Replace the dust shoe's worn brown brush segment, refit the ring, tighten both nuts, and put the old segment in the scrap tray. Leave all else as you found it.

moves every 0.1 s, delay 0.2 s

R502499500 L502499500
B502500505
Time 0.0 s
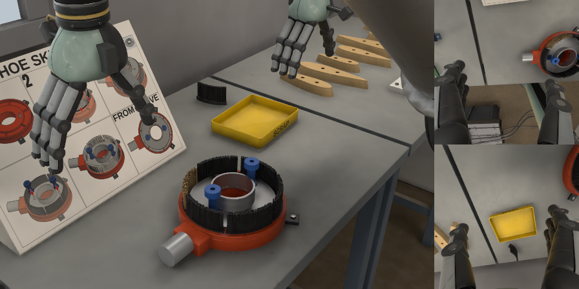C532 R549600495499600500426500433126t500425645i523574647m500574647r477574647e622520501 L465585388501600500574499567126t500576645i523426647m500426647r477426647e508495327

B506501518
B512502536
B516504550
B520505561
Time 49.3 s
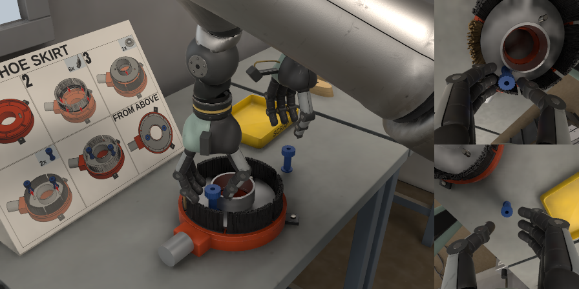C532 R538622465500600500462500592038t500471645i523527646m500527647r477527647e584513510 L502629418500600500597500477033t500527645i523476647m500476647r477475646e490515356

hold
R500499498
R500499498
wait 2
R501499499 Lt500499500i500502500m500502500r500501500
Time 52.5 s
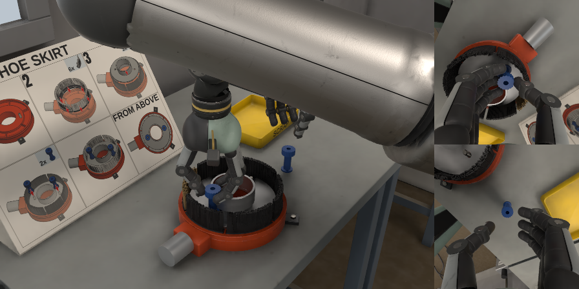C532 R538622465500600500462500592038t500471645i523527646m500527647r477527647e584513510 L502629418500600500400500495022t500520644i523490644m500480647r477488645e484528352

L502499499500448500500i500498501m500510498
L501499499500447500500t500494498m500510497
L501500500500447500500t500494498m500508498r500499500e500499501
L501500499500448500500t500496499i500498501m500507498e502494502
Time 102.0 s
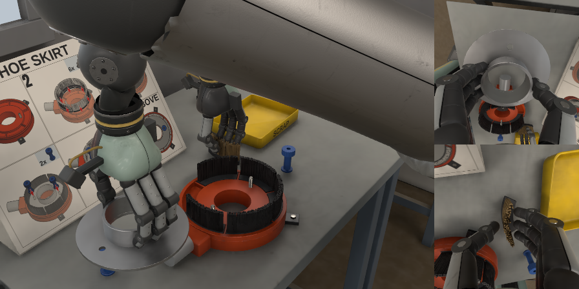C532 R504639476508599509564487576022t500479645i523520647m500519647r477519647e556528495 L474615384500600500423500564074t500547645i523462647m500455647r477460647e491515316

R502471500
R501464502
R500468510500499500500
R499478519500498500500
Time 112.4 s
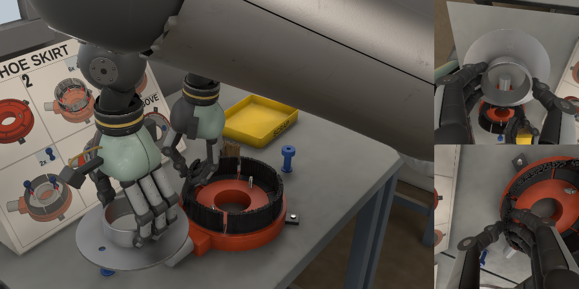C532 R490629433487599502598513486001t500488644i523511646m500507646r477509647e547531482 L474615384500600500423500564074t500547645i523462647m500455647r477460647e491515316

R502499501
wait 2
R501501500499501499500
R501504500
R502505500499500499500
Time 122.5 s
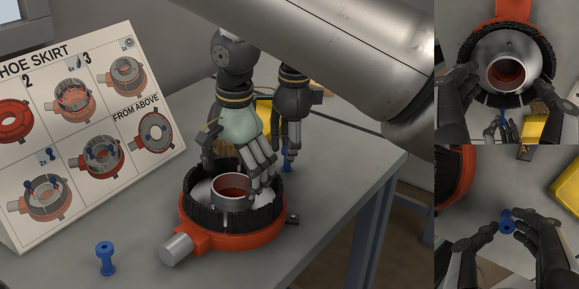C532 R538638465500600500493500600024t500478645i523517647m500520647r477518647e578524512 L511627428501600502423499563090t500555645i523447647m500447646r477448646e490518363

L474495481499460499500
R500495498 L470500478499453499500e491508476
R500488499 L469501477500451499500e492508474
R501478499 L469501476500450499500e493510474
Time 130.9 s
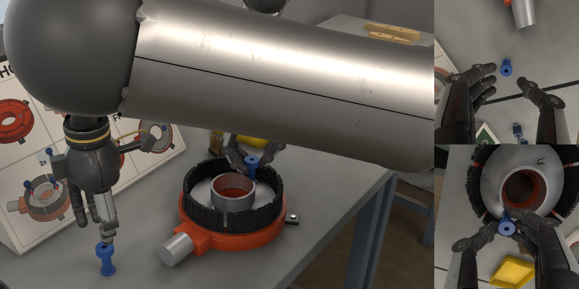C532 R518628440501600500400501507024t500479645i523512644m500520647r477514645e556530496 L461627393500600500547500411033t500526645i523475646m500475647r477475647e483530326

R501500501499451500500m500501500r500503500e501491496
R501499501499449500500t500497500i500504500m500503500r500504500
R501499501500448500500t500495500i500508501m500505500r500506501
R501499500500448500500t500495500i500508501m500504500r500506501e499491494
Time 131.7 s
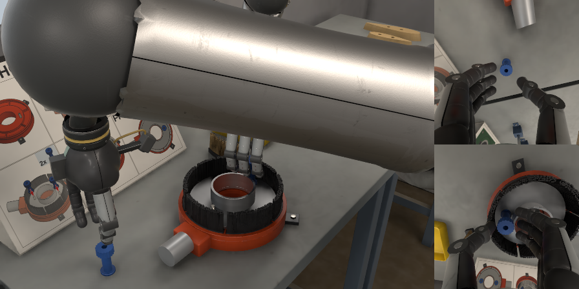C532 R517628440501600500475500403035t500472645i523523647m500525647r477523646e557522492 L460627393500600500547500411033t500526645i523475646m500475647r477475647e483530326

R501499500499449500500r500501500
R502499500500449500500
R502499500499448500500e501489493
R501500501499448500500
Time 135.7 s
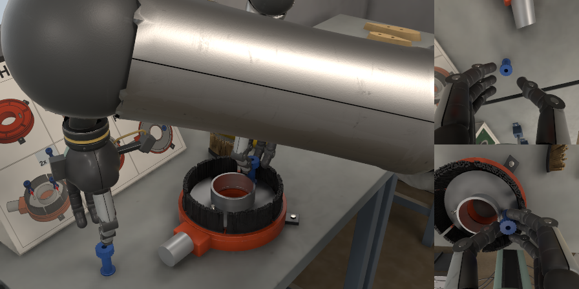C532 R517628439500600501567499574022t500482644i523510644m500521647r477510644e558514487 L460627393500600500547500411033t500526645i523475646m500475647r477475647e483530326

R503499501501552501500t500505498i500503501m500492498r500504501
R503499501501552500500t500504499i500503501e498511506
R502499501501553500500t500506499m500491498
R502499500501553500500t500509497i500499500m500490497r500499500
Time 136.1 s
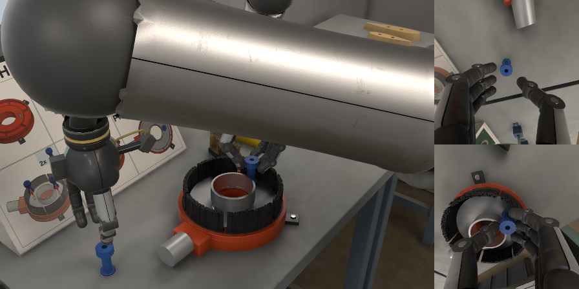C532 R517627440500600501600500505023t500480645i523513645m500521647r477514645e558518490 L460627393500600500546500411033t500526645i523475646m500475647r477475647e483530326

R502499500500552501500t500510496e499510506
R502500500500552501500t500510497
R502499500501552500500t500508498i500500499m500492498
R502499499501553500500t500507498i500501500r500501501
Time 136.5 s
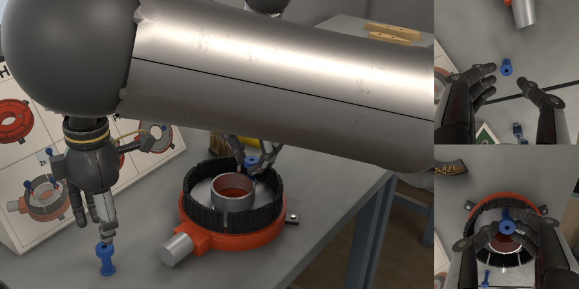C532 R518628440500600501580500440022t500480645i523513645m500520647r477513645e557522492 L460627393500600500546500411033t500526645i523475646m500475647r477475647e483530326

R501499499500553500500t500506498e499511505
R501499499500552501500t500505499i500502501m500493498r500502501
R502499499501552501500i500502501m500494498e499506502
R501500499501552500500t500504499i500502501r500502500e499498498
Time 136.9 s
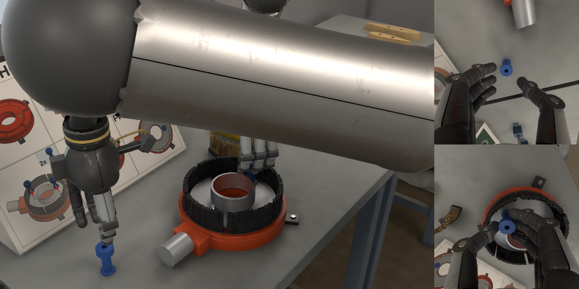C532 R518628440501600500503500400023t500480645i523514645m500520647r477514646e557527495 L460627393500600500547500411033t500526645i523475646m500475647r477475647e483530326

R501500500500553500500t500503499m500495498
R501499500500552501500i500502500r500502500e500506503
R501500500501552501500t500503499e500497499
R501500500501552500500t500505498m500495499e499496497
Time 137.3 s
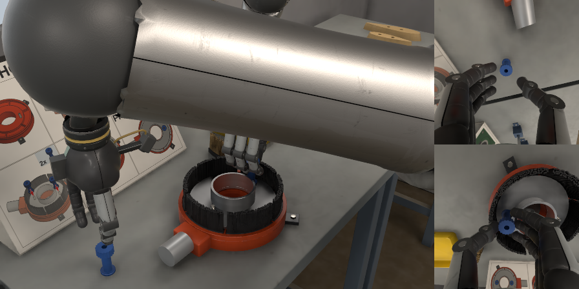C532 R518628440501600500439501421023t500479645i523515646m500520647r477516646e557528495 L460627393500600500547500411033t500526645i523475646m500475647r477475647e483530326

R501499499500553500500t500508497i500498499m500493498r500498499
R501499500500549501500t500511496i500496499m500491497r500496499
R501500500500531501500t500513496i500495499m500490497r500495499
R501499500500511500500t500513495m500489497
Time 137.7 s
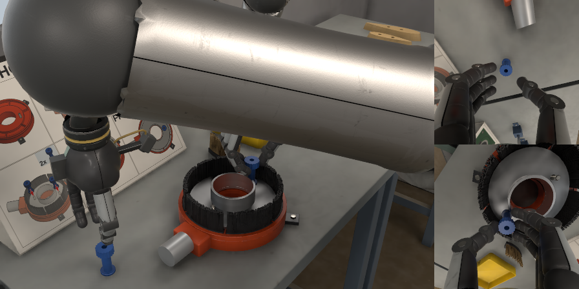C532 R518628440501600500401501486023t500479645i523516646m500520647r477516646e557528495 L460627393500600500547500411033t500526645i523475646m500475647r477475647e483530326

Rt500512496
R500499500t500509497i500501500m500491497r500501500
Rt500506498m500494498
R500499500500494500500t500502499i500501500m500498499r500501500e500495498
R500499500500486500500t500500499m500501500
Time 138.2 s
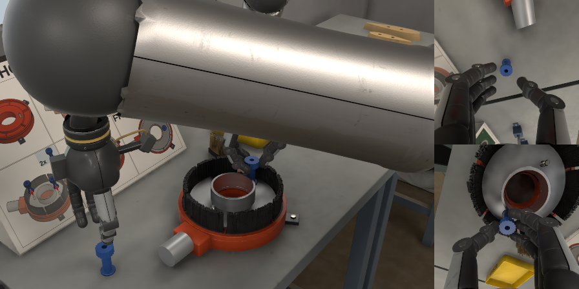C532 R518628440501600500400501505022t500481645i523512645m500520647r477512645e557530496 L461627393500600500547500411033t500526645i523475646m500475647r477475647e483530326

R500499500500473500500t500499500
R501499500500459500500i500501500m500501500r500501500
R501499501499451500500m500501500e501491496
R501500501499446500500t500498500i500504500m500503500r500504500
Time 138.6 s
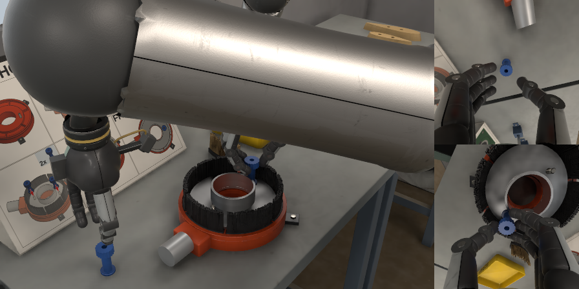C532 R518628440501600500401501483025t500478645i523513645m500521647r477513645e557528495 L460627393500600500547500411033t500526645i523475646m500475647r477475647e483530326

R501500501499445500500t500495500i500509501m500505500r500509501
R501499500499446500500t500494499i500510501m500503499r500509501e500489494
R501499500499446500500i500508501r500507501
R502499500500445500500t500499500r500504501
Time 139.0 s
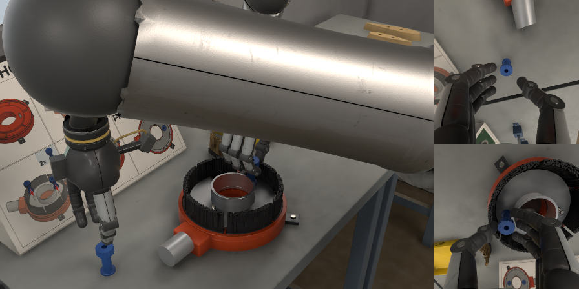C532 R518628440501600500442501419030t500476645i523516645m500524647r477517645e557525493 L460627393500600500547500411033t500526645i523475646m500475647r477475647e483530326

R502500500500445500500r500503501e500489492
R501499500499445500500
R502499501499445500500e502488492
R502499501499445500500i500501501
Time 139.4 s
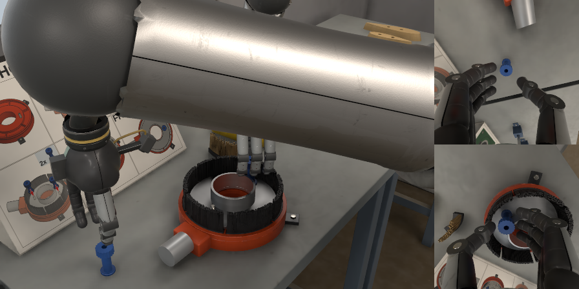C532 R518628440500600501519501402035t500473645i523524646m500525646r477524646e557519490 L460627393500600500547500411033t500526645i523475646m500475647r477475647e483530326

R501499500500444500500
R501500500500445500500e499490489
R502500500499446499500
R502499500499446499500
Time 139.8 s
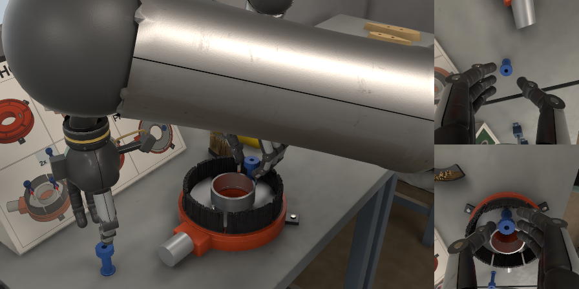C532 R518628440500600501586500449034t500473645i523525647m500525646r477525647e558514487 L460627393500600500547500411033t500526645i523475646m500475647r477475647e483530326

R501499501499445500500e501489490
R501499501499445500500
R501499500499445500500
R502499500499446500500e501490489
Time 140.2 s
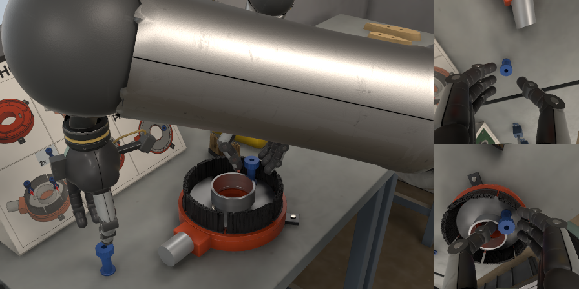C532 R518628440501600501596499527034t500473645i523525647m500525646r477525647e558509483 L460627393500600500547500411033t500526645i523475646m500475647r477475647e483530326

R502499501499446500500e501497496
R501499501499445500500
R501500501499444500500e499502501
R501499500499444500500e499502501
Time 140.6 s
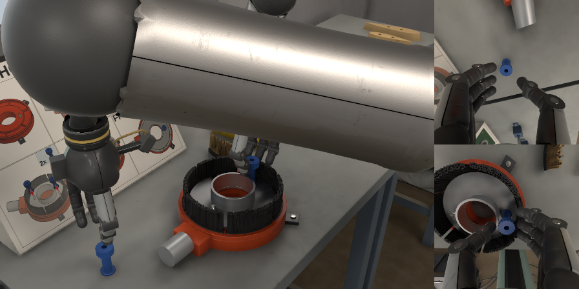C532 R518628440500600501546499589034t500473645i523525647m500525646r477525647e559505479 L460627393500600500547500411033t500526645i523475646m500475647r477475647e483530326

R502500500499446500500
R502499500500445500500e499502500
R502499500500445500500
R501500500499449499500
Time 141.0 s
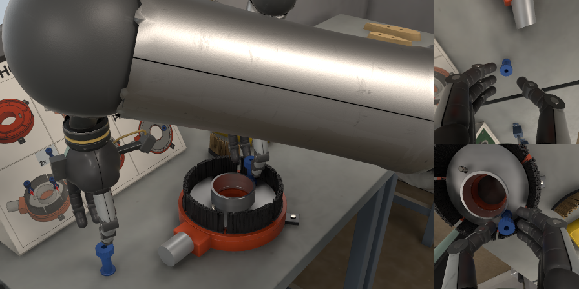C532 R518628440500600500465500594034t500473645i523525647m500525646r477525647e559505478 L460627393500600500547500411033t500526645i523475646m500475647r477475647e483530326

R501499501499468499500
R501499501500488500500
hold
hold
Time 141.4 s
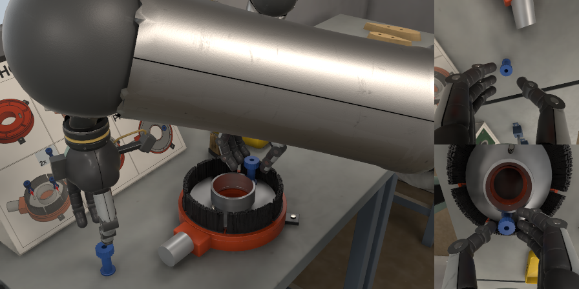C532 R518628440501600500414501551034t500473645i523525647m500525646r477525647e559504477 L460627393500600500547500411033t500526645i523475646m500475647r477475647e483530326

R502499500t500502500i500498500m500499500r500498500
R502498500500501500500t500505500i500494500m500496500r500495500
R501498500500503501500t500505500
R501499500500507501500t500505500i500494500m500496500r500495500
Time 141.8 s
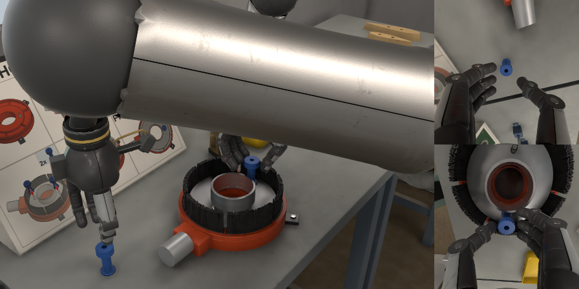C532 R518628440501600501413500549033t500474645i523524647m500525646r477524647e559504477 L460627393500600500547500411033t500526645i523475646m500475647r477475647e483530326

R502500500500517500500t500504500m500496501r500496500
R501499500500529500500t500501500m500496501
R501499500500541501500t500507498i500496499m500497499r500497499
R501500500501548501500t500515494i500493497m500493497r500494498e497509509
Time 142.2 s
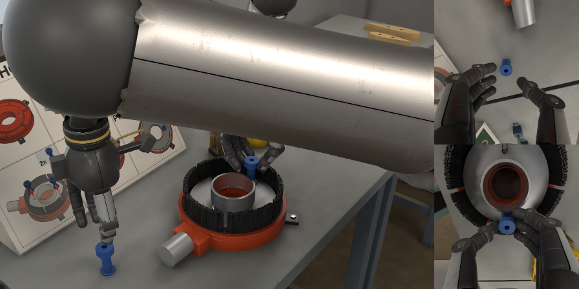C532 R518627440500600501424500565025t500478645i523518647m500522647r477518647e560504478 L460627393500600500547500411033t500526645i523475646m500475647r477475647e483530326

R502500501501551500500t500518492i500492496m500492496r500493497
R501499501501553500500t500514494i500495498r500495498
R501499502501553501500t500513495i500497499m500490497r500496499
R501499503501553501500m500488497e499510508
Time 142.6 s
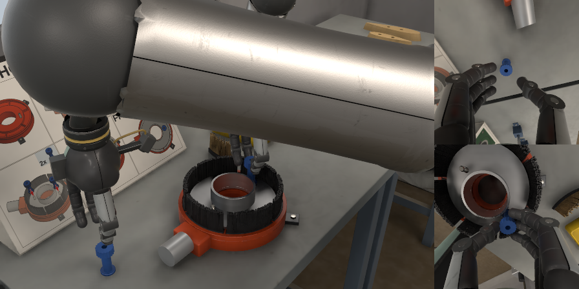C532 R518628439500600500486500599022t500482644i523511644m500522647r477512644e559508482 L460627393500600500547500411033t500526645i523475646m500475647r477475647e483530326

R502499503501552501500i500498500
R502499502501552500500i500499500m500489497
R502499502501552500500t500511496i500500501m500490497r500501500
R503499502501553500500t500509497i500502501m500491497r500502501e498510507
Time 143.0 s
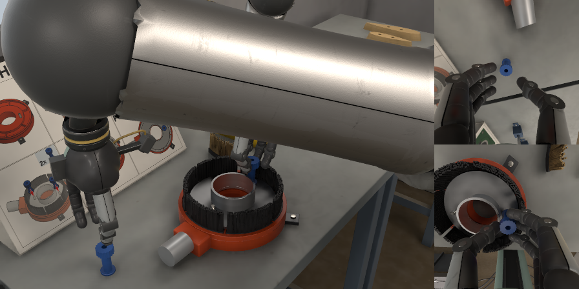C532 R517628439500600501560499580022t500482644i523509644m500521647r477510644e558513486 L460627393500600500547500411033t500526645i523475646m500475647r477475647e483530326

R503499501501553501500t500508498m500492498r500503501
R503499501501552500500t500507498i500503501
R503499500500552500500t500506498m500494498r500502501
R503499500501552500500t500505499i500503501r500502501e499509506
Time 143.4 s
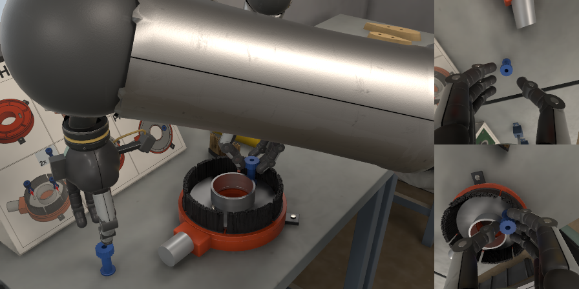C532 R517628440500600501599500514022t500481644i523510644m500521647r477512645e557518489 L460627393500600500546500411033t500526645i523475646m500475647r477475647e483530326

R503499500501553500500t500504499m500496499r500502501
R503499499501553500500m500495499
R502500499501553501500r500502501
R502500500500552501500t500504499i500501501m500496499e499510504
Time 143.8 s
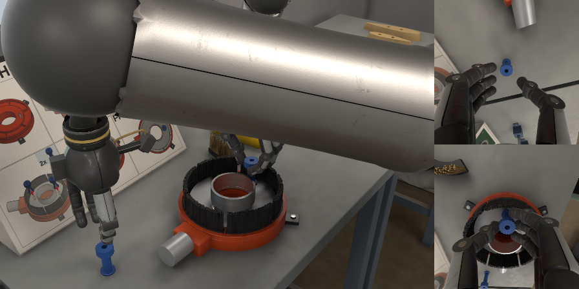C532 R518628440501600501573500432023t500480645i523513645m500521647r477514646e557524493 L460627393500600500547500411033t500526645i523475646m500475647r477475647e483530326

R502499500500553500500r500502500
R502499499500552500500t500503499i500502500m500497499
R502500499501552500500t500502499e499501499
R501500499501552500500i500501500m500498499r500501500e499496497
